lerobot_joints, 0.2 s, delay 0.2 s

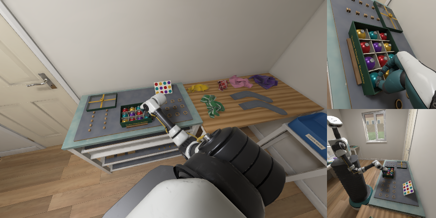R joints 12 17 97 26 -73 -13, 505 -300 75, 0 0 -100, 97 26 0, 0, tips 16 36 124, 16 57 125, 7 45 63, -10 43 56, -22 42 51. Torso joints 447. Base. Head -42 49. Camera 49 -56 717, 49 -44 -75, -67 -74 0
{"j1.pos": 12.2, "j2.pos": 17.4, "j3.pos": 97.1, "j4.pos": 26.0, "j5.pos": -72.6, "j6.pos": -12.8, "grip.pos": 0, "thumb_x.pos": 15.7, "thumb_y.pos": 35.7, "thumb_z.pos": 124.1, "index_x.pos": 15.9, "index_y.pos": 56.7, "index_z.pos": 125.4, "middle_x.pos": 6.8, "middle_y.pos": 44.7, "middle_z.pos": 63.2, "ring_x.pos": -10.0, "ring_y.pos": 43.2, "ring_z.pos": 55.7, "little_x.pos": -21.9, "little_y.pos": 41.9, "little_z.pos": 50.9, "t1.pos": 447.5, "forward.pos": 0.0, "left.pos": 0.0, "turn_left.pos": 0.0, "pan.pos": -41.9, "tilt.pos": 48.8}

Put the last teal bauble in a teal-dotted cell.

{"j1.pos": 12.1, "j2.pos": 17.3, "j3.pos": 96.9, "j4.pos": 25.9, "j5.pos": -72.4, "j6.pos": -12.9, "grip.pos": 0, "thumb_x.pos": 15.7, "thumb_y.pos": 36.6, "thumb_z.pos": 123.6, "index_x.pos": 15.9, "index_y.pos": 55.7, "index_z.pos": 124.9, "middle_x.pos": 6.7, "middle_y.pos": 44.8, "middle_z.pos": 63.2, "ring_x.pos": -10.1, "ring_y.pos": 43.5, "ring_z.pos": 55.5, "little_x.pos": -21.5, "little_y.pos": 41.9, "little_z.pos": 50.9, "t1.pos": 447.5, "forward.pos": 0.1, "left.pos": 0.0, "turn_left.pos": 0.0, "pan.pos": -41.9, "tilt.pos": 48.8}
